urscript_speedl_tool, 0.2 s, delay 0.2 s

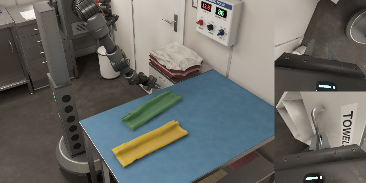R 105 1259 1827, 66 64 39, 55 -77 33, 12. L -233 980 2248, 23 97 12, -64 24 -73, 38. Base. Camera 1959, -2 58 82, 100 4 0

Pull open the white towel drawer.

speedl(in_tool([0.003, -0.032, -0.039, 0.00, 0.00, 0.00]), a=5) # right
rq_move(254) # right
speedl(in_tool([0.000, 0.000, 0.000, 0.00, 0.00, 0.00]), a=5) # left
rq_move(167) # left
set_base([0.000, 0.000, 0.00])
